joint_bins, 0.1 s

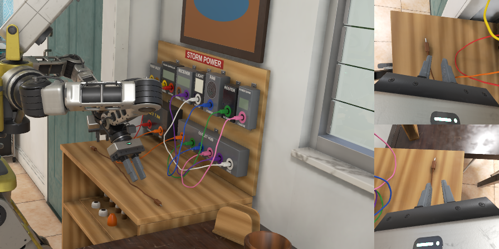R joints 98 31 -123 123 -109 103 -15, 358 -243 65, 18 -64 -74, -95 -31 4, 25. L joints 88 25 -107 113 -113 107 -14, 399 166 66, 23 54 -81, 96 -25 11, 25. Torso joints 378. Base. Camera -313 -1589 665, 51 82 -27, 86 -51 7

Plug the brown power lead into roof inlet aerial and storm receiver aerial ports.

127 137 126 128 128 127 134 58 125 125 130 118 136 133 135 58 128 128 128 128
